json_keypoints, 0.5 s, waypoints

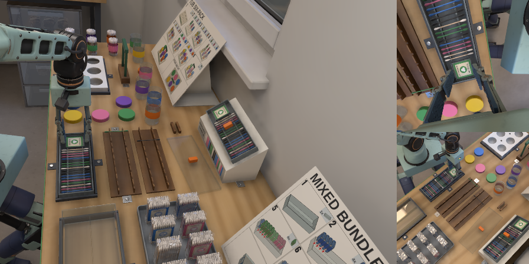R 251 142 35, 0 0 -100, -96 -27 0, 50. Camera 480 -592 701, 13 77 -63, 98 -2 18
{"arm": {"points": [251.1, 142.0, 154.7, 284.7, 151.4, 34.7, 217.6, 132.8, 34.7]}}

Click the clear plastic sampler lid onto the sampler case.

{"arm": {"points": [250.9, 141.4, 173.2, 275.2, 148.3, 53.3, 226.8, 134.9, 53.2]}}
